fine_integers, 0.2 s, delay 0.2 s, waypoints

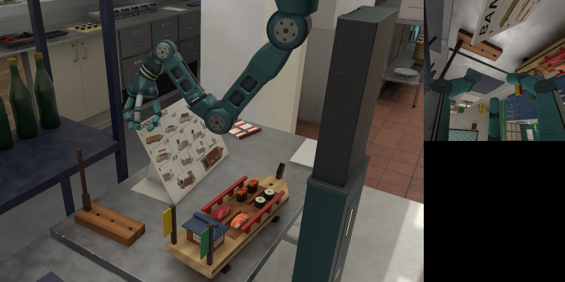R 455 199 297, -22 45 -87, -98 -10 20, 47, tips 0 -32 152, 28 16 152, -28 16 152. Base. Camera -339 1011 831, 48 -74 -46, -83 -55 2
45452,19866,29720,-20810,19802,7191,4716,0,-3202,15224,2755,1590,15215,-2754,1590,15229,0,0,0

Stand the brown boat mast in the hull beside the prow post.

50399,10287,31882,-18016,20835,8089,4802,0,-3202,15228,2790,1569,15251,-2719,1562,15267,42,0,-8
